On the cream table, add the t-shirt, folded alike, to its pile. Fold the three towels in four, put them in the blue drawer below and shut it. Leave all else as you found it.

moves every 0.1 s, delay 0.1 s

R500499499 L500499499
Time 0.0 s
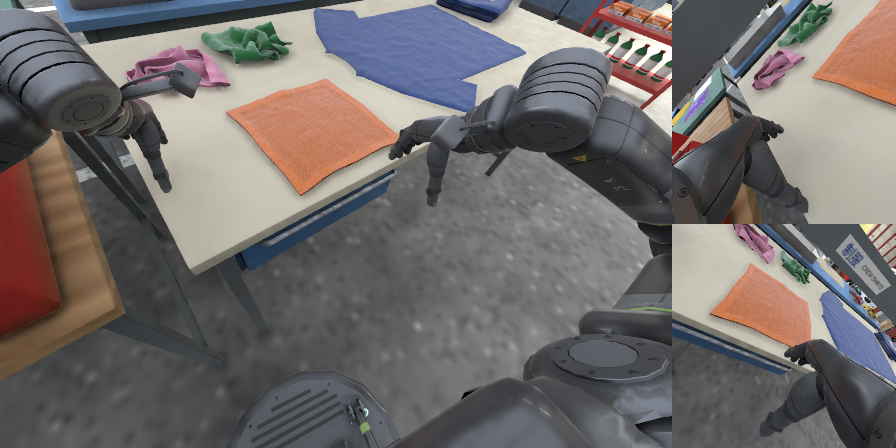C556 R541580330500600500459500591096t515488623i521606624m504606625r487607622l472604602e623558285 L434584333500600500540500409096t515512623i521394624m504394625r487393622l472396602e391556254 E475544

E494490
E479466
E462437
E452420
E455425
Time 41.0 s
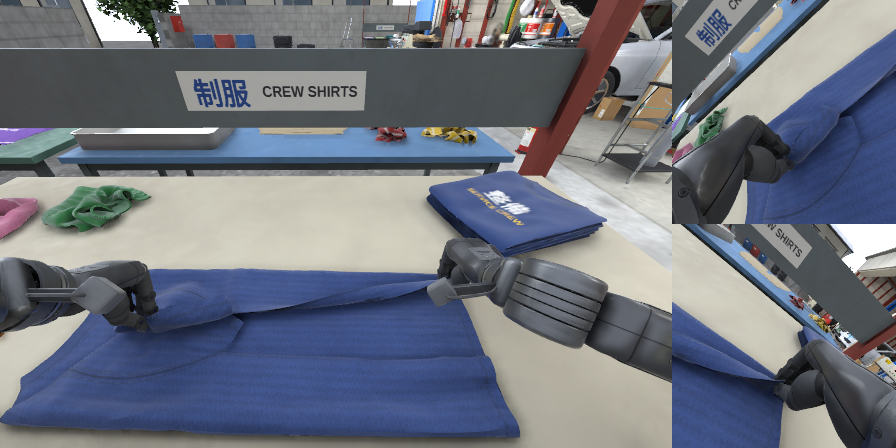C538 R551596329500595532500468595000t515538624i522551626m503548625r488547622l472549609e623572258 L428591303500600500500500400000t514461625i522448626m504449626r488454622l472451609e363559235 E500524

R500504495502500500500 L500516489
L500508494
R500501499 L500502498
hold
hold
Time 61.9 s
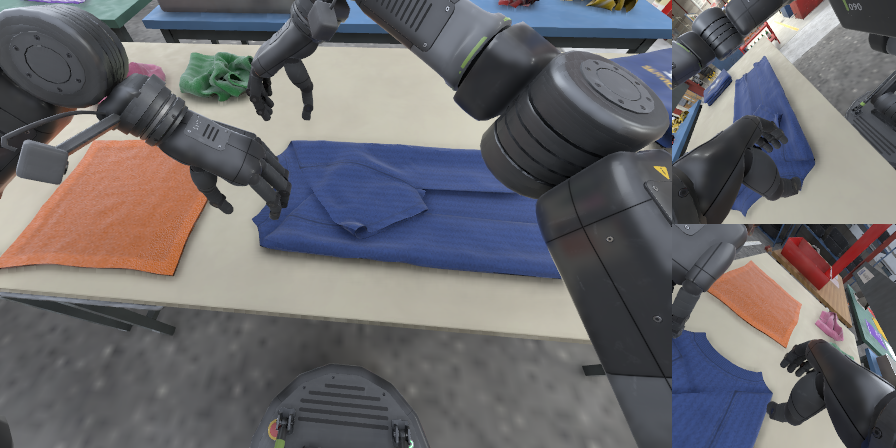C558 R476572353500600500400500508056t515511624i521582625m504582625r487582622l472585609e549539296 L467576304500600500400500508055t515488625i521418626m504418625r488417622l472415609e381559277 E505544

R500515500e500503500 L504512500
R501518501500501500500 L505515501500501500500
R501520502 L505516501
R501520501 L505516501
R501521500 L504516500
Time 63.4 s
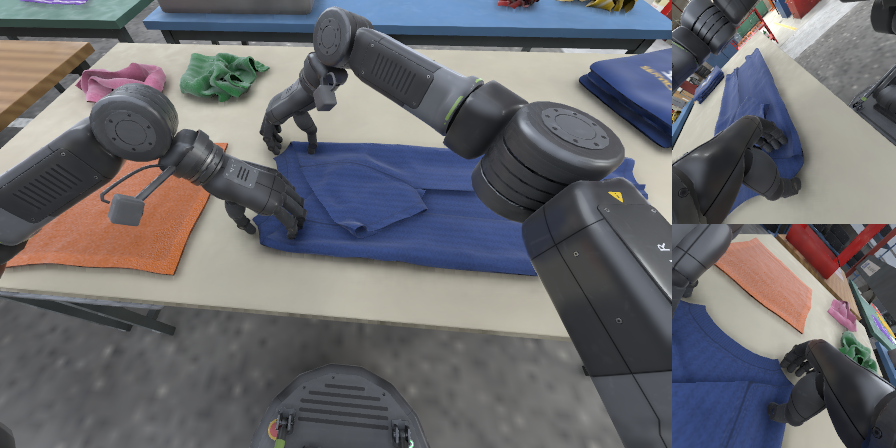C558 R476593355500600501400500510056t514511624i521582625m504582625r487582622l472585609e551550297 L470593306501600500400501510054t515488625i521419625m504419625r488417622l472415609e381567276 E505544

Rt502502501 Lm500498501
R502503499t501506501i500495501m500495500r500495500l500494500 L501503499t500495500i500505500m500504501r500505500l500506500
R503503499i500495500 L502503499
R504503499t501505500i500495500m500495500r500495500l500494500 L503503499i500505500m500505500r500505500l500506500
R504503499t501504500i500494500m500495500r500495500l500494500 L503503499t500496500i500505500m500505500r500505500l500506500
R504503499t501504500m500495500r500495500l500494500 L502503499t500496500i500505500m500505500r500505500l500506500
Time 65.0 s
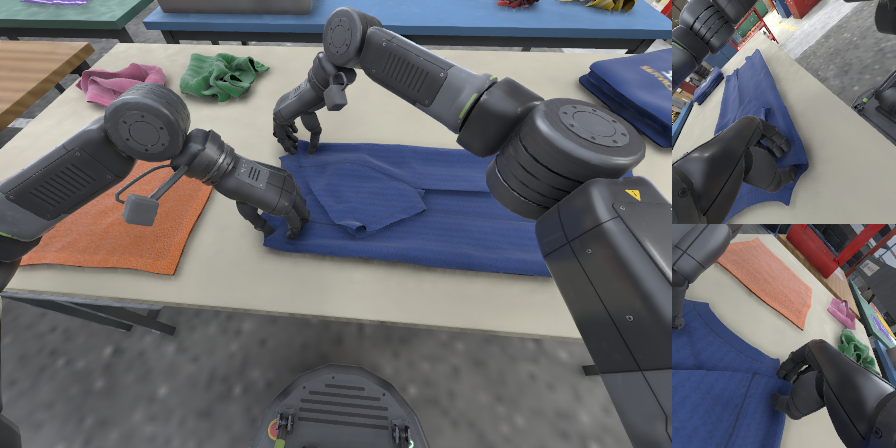C558 R479593355500600501400500510020t514525625i521560626m504561626r487560622l472561609e555549297 L474593306501600500400501510020t515471625i521435626m504436625r488441622l472439609e384568279 E505544

R504504499t501507500i500493500m500494500r500494500l500495500 L502504498t500494500i500506500m500504501r500506499l501505500
R505504499t501508499i500493499m500494499r500493499l501495500 L502504499t500494500i500506500m500504501r500506499l501505500
R505504499t501508499i500492498m500494499r500493499l501495500 L502504499t500493499i500501499m500505500r500506500l500505500
R504504499t500508499i500494498m500494499r501493499l500495500 L502504499t500493499i500500499m500506499r500505500l500505500
R504504499t500502500i500495499m500495500l500495500 L502504499t501493500m500506500r500504500l500505500
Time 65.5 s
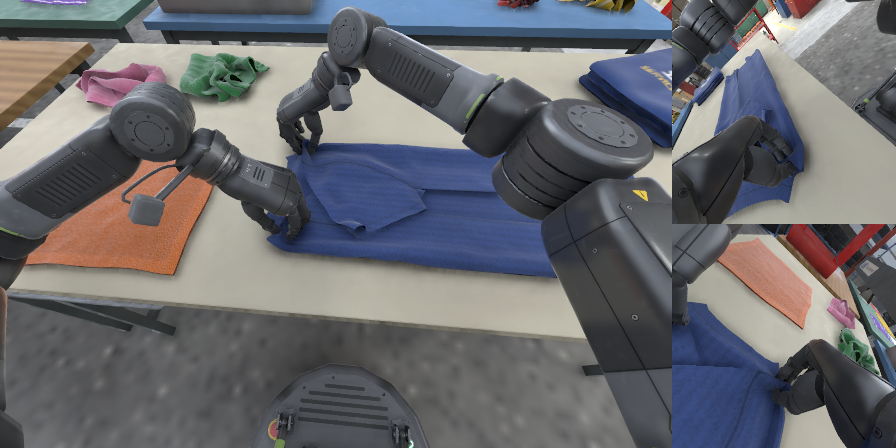C558 R481593354500600501400499510005t515532625i521551626m504552625r487551622l473553609e557549297 L476593305501600500400501510008t514465625i521441625m504442625r488450622l472447609e385568280 E505544

R504504499i500499500m500495500 L502504499
Rt501512497i499495498m500498499 Lt501496499m500501500r500497500l500501500
Rt503529489i498485494m501493496 L501504498t503479492i500509498m500505498l500497500
Rt506543478i497477488m501489493r500499500 Lt506463481i499517493m501510495r500497500
Rt506545474i498474486m501487492 Lt508454472i499523490m501513494
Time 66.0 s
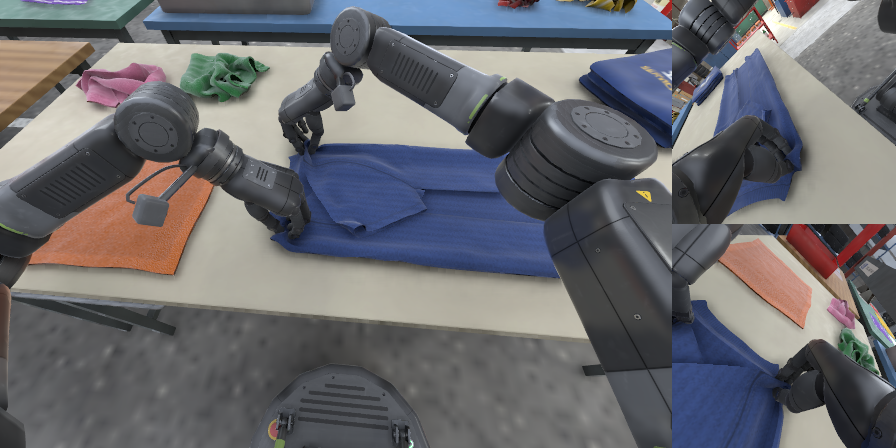C558 R482593354499600501400499510000t515536624i520551626m504550626r488548622l472549609e557549297 L476593305500600501400500510001t514460625i521443625m504445625r488449622l472449609e386568281 E505544

Lt508457473
Ri497473486
Rm501487493 Lm500514493
R502502499t506543475 L500503499i500522489r500501500
R503497499t506543474i497472485m501487493 L501497499t508457472l500501500
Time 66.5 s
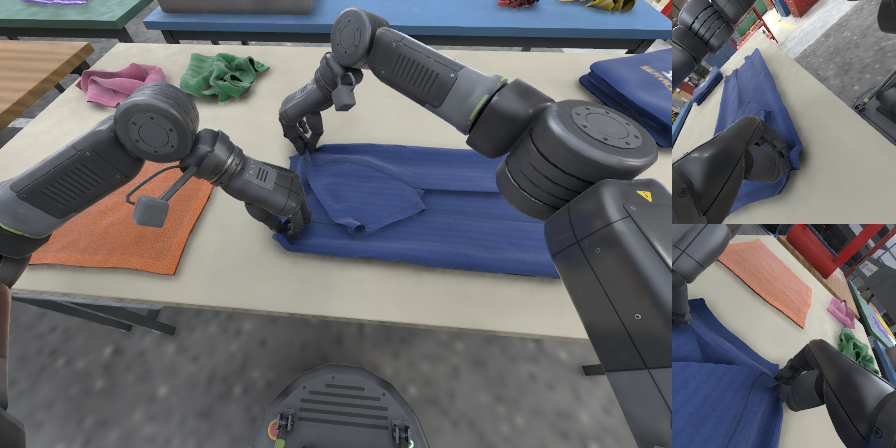C558 R482593354499600501400499510000t516538624i521551626m504549625r488547622l472549609e558549297 L476593305500600501400500510000t514458624i520443625m502447625r488449622l472447609e386568280 E505544

R504489499m502487493 L503489499t508457473
R507479498t506543474 L506478498i498523489m503511495
R508469497500500500500 L508470497
R510466497 L510467497e509484513
R510468498 L510468498r500501500
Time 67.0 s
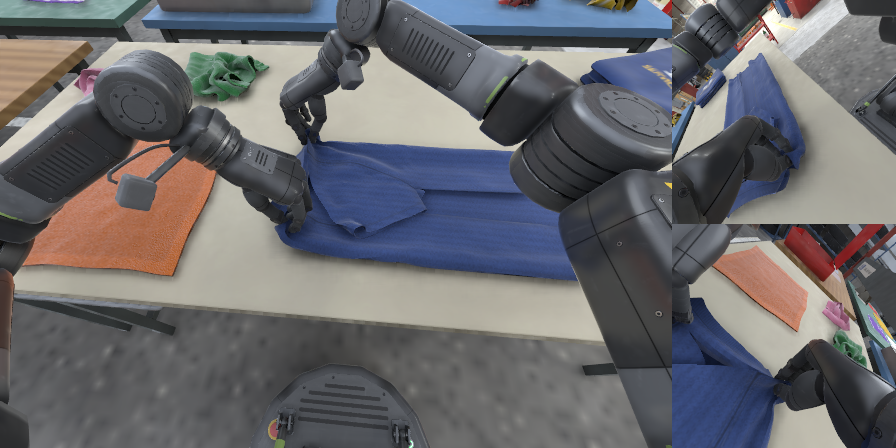C558 R485582353499600500400499510000t516538624i521551626m503548625r488547622l472549609e560544296 L479582304500600500400500510000t516455623i523442625m502449624r488450622l472448609e389564285 E505544

R512471499 L511470498t506460474m503511494l500501500
R513471499 L512472498
R514472498e505484498 L514473497
R514473497e506484497 L515473497
R516474497 L516474497
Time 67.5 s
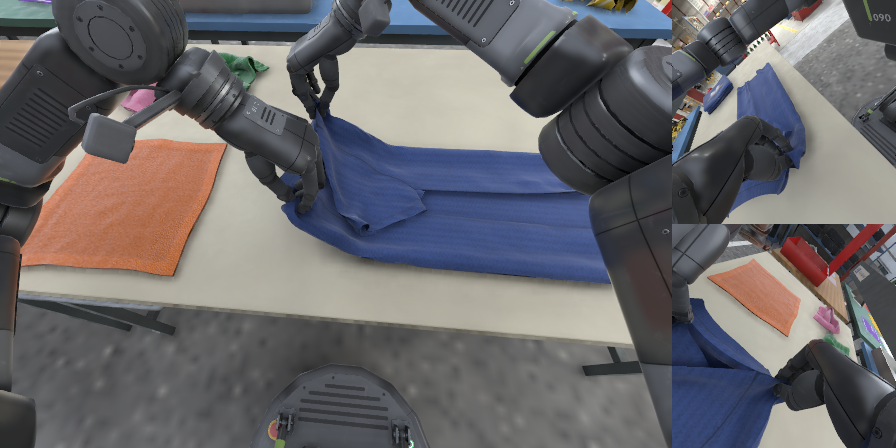C558 R491568353500600500400500510000t516538624i521551626m503548625r488547622l472549609e564536295 L485568304500600500400500510000t516455623i524442625m504448625r488451622l472449609e396556292 E505544

R518475497 L517475497
R519476497 L519475497
R521475497 L521475496
R522476496 L522477496
R523477496 L523477496
